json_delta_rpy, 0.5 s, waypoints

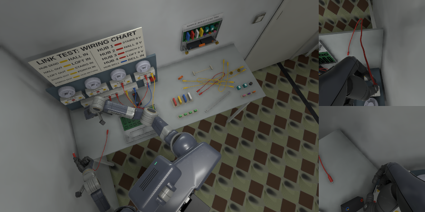R 659 -58 239, 12 -25 -96, 51 84 -16, 13, tips 17 27 106, 18 67 108, 6 43 74, -10 40 66, -21 39 60. L 533 206 282, 100 0 0, 0 26 97, 0, tips 15 -37 125, 16 -54 126, 7 -45 64, -10 -43 56, -22 -42 51. Base. Camera 50 -27 1474, 25 -26 -93, -77 -63 -3

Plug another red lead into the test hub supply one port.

{"right": {"thumb": {"thumb_x": -0.1, "thumb_y": -0.2, "thumb_z": 0.0}, "index": {"index_x": 0.0, "index_y": 0.0, "index_z": -0.1}, "middle": {"middle_x": 0.0, "middle_y": 0.0, "middle_z": 0.1}, "ring": {"ring_x": -0.1, "ring_y": -0.2, "ring_z": -0.3}, "little": {"little_x": 0.3, "little_y": -0.3, "little_z": 0.0}}, "left": {"position": {"x": -25.9, "y": 35.1, "z": 0.0}, "rotation": {"roll": 0.0, "pitch": 0.0, "yaw": 0.2}, "thumb": {"thumb_x": 0.9, "thumb_y": -8.0, "thumb_z": -2.2}, "index": {"index_x": 1.8, "index_y": 9.1, "index_z": -3.4}, "middle": {"middle_x": 0.0, "middle_y": 0.0, "middle_z": -0.1}, "ring": {"ring_x": -0.1, "ring_y": -0.3, "ring_z": -0.2}, "little": {"little_x": 0.7, "little_y": 0.9, "little_z": 0.7}}, "base": {"forward": 0.0, "left": -0.1, "turn_left": 0.0}}
